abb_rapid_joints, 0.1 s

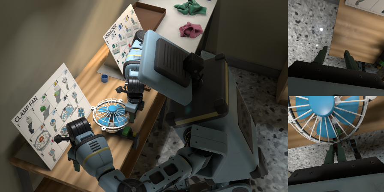R joints 137 14 -90 115 103 -87 110, 376 6 140, 1 1 -100, -16 -99 -1, 11. L joints 129 55 -84 100 -85 100 36, 530 311 152, 1 0 -100, -17 -99 0, 53. Torso joints 305. Base. Camera 229 1087 1303, 7 -73 -68, -98 -17 8
T_ROB_R: MoveAbsJ [137.1,13.9,-90.3,114.7,102.6,-87.0,109.9], vmax, fine, tool0;
T_ROB_R: g_MoveTo 11.2;
T_ROB_L: MoveAbsJ [129.1,54.6,-83.7,99.6,-85.1,99.8,35.6], vmax, fine, tool0;
T_ROB_L: g_MoveTo 53.0;
Set_torso [305.2];
Set_base [0.0,0.0,0.0];

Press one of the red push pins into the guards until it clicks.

T_ROB_R: MoveAbsJ [136.6,13.7,-90.8,114.8,102.2,-86.8,110.1], vmax, fine, tool0;
T_ROB_R: g_MoveTo 0.3;
T_ROB_L: MoveAbsJ [129.2,54.5,-83.7,99.4,-85.1,99.8,35.6], vmax, fine, tool0;
Set_base [0.0,-0.1,0.0];
